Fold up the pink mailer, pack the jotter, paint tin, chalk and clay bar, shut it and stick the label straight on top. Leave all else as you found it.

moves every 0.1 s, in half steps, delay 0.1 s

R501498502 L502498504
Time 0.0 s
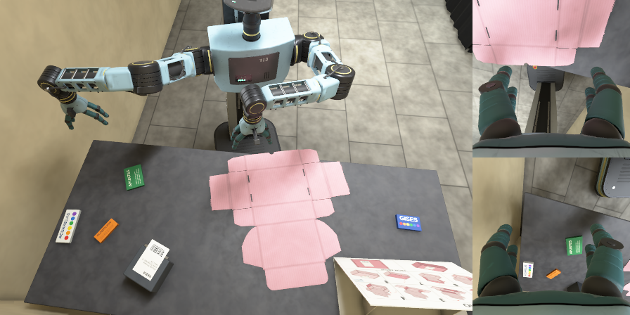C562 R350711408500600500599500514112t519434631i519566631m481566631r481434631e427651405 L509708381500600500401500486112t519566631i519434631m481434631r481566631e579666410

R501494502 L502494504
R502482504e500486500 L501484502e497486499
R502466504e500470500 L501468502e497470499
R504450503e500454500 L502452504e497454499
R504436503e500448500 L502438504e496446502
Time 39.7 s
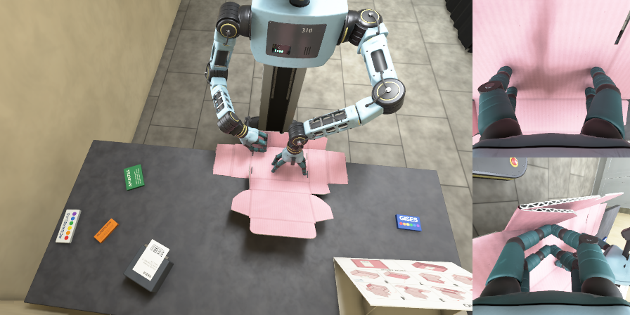C562 R524754401567574493574433493000t518496629i519505629m481503630r481494629e472722479 L550759377499599487599500489112t519566631i519434631m481434631r481566631e617669395

R420472480i500458461
R424476494t500525483i500463470m500464469r500535472 Li500509504
R452486501t500520488i500470478m500471478r500528480
Rt500514492i500478485m500479485r500521487
R496498500t500508496i500486492m500487492r500512493
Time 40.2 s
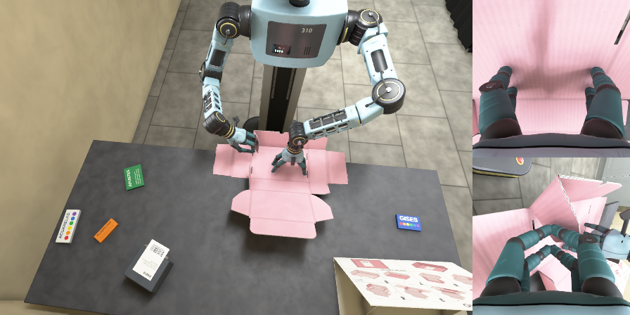C562 R510749398567574493574433493000t518496629i519505629m481503630r481494629e466720476 L550759377499599487599500489112t519566631i519434631m481434631r481566631e617669395

Rt500501500i500496498m500497498r500502499 Li500508503
Rt500499500i500499499m500500499r500499500 Lt500496501
R498498501501500502500t500499500i500500499m500501500r500499500 L503512505t500493500i500509501m500505500r500495500
R488484493501500506500t500487503i500512503m500512503r500487503 L503492505498500496500t500495500i500506500
R478470486501500513500t500464504i500536505m500536505r500465504e493496475 L502462508498498496500t500494500i500505500e500474496
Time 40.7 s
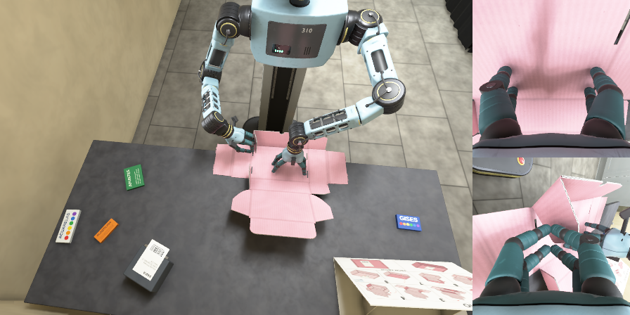C562 R509749398566574493574433493000t518492630i519507630m481506630r481491630e466720476 L550759377499599487599500489112t518565630i519434631m481437632r481564631e617669395

R473458480501500517500t500451501i500550502m500550502r500453502 L501424506500498496500t500494501i500506501m500504500r500496500e514454496
R475456481501500517500t500462497i500542498m500542498r500461498 L504396505504498498500t500495500i500505500m500504500r500496500e521440497
R480460481500500518500t500481496r500478497 L513396505508498507500t500495500i500504500m500504500r500496500
R487464482500500520500i500510497m500510497e476482458 L525408506511500519500t500496500i500504500m500504500r500496500
R496468482500500520500t500499500i500503499m500503499e472478458 L546430514514502531500t500495500i500504500m500504500r500496500
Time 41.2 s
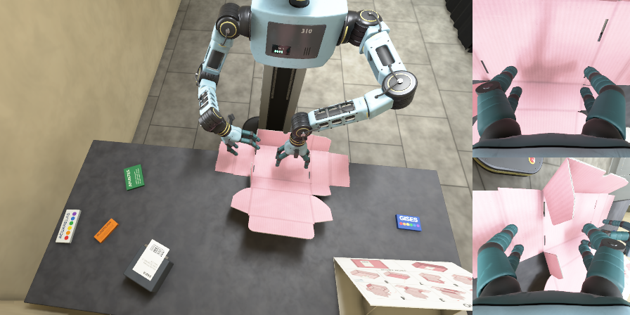C562 R503740393556582494582443492100t518442631i519558631m481557632r481443632e462718468 L552741378496599490599503490096t518555631i519443631m481443632r481557632e624659395

R503472483499500522500t500501500r500500499e474478459 L566446522513502538500t500495500i500504500m500504500r500496500
R511476486498500523500i500499500m500499500e484482461 L581460533516502543500t500495500i500504500m500503500r500496500
R518478487496500524500r500501500e486482460 L589470540514502544500t500495500i500504500m500503500r500496500
R525478488493502523500e484480457 L588480541514502544500t500495500i500504500m500503500r500496500
R528480489493502523500i500499500e492480455 L583490541511502541500t500495500i500504500m500503500r500496500
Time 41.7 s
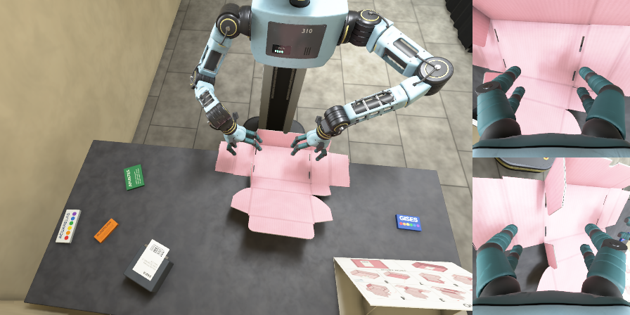C562 R505735389541591493590458492099t518443631i519557631m481557631r481443631e458714460 L567733383467595501594533490083t518547631i519448631m481448632r481551631e653658410

R532484487495502522500t500501500i500499500m500499500r500501500e495480452 L580496540509502538500t500495500i500504500m500504500r500496500
R534486488496500524500e500476447 L579500540505500533500t500495500i500504500r500496500
R534490488496500524500e504478447 L579502540504500531500t500495500i500504500m500504500r500496500
R534494488495500522500e509480449 L576502540503500530500t500495500i500504500m500504500r500496500
R536500488496502520500e514482449 L570502540503500530500t500495500i500504500r500496500
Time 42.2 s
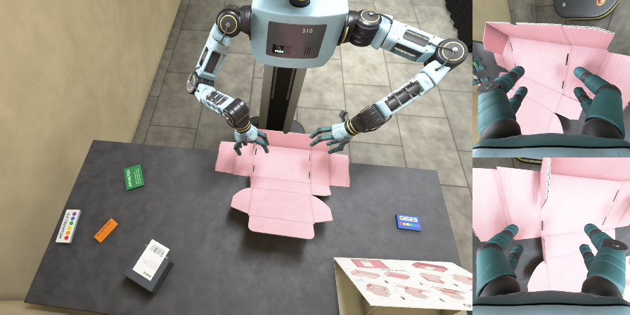C562 R511733386526596490596473493097t518444631i519556631m481556632r481444631e457710451 L582732390446584505584554492071t518540631i519453631m481453631r481546631e668660428

R539504484496502520500e524486451 L560502543503500530500t500495500i500504500m500504500r500496500
R543510482498502519500e534490455 L547502544502500528500t500495500i500504500m500504500r500496500
R547516482498502519500 L533502546501500526500t500495500i500504500m500504500r500496500
R548520484497502517500 L519506551501502517500t500495500i500505500m500504500r500496500
R546522485495502518500 L509510557t500495500m500504500r500496500
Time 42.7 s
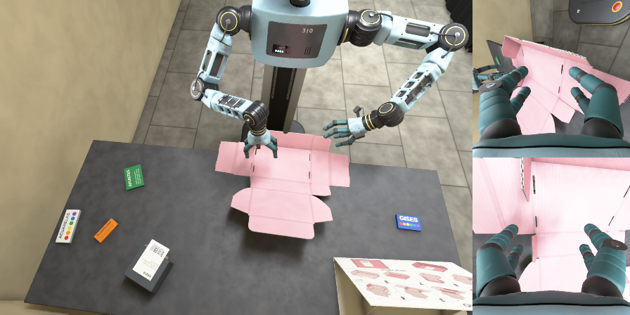C562 R520735382512599489599487492097t518444631i519556631m481556632r481444631e463707441 L593733399430571506571570493058t518533631i519459631m481458631r481541631e675660447

R538524487495502518500 L501514564t500495500i500505500m500504500r500496500
R531528490497502517500 L500518566501500502500t500495500i500505500m500504500r500495500
R522532494498502514500 L497524565t500495500i500505500m500504500r500495500
R512536497499500512500 L499528560500500500500t500495500i500505500m500505500r500495500
R504542500499500507500 L497530546t500495500i500505500m500505500r500495500
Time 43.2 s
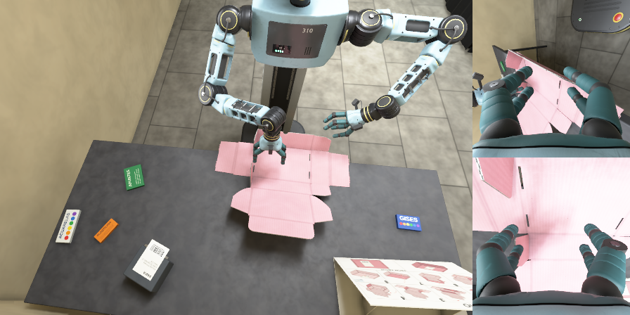C562 R527741380499599487600500490097t518444631i519556631m481556632r481444631e471707435 L594736412428569507569572493044t518525631i519465631m481463631r481535631e677658456

R501550502 L496530533t500495500i500505500m500505500r500495500
R499558503 L491530518501500497500t500495500i500505500m500505500r500495500
R496560502 L489532510500500496500t500495500i500505500m500505500r500494500
R497556504 L488534503499500494500t500495500i500506500m500506500r500494500
R498548501 L486536502499500494500t500495500i500506500m500506500r500494500
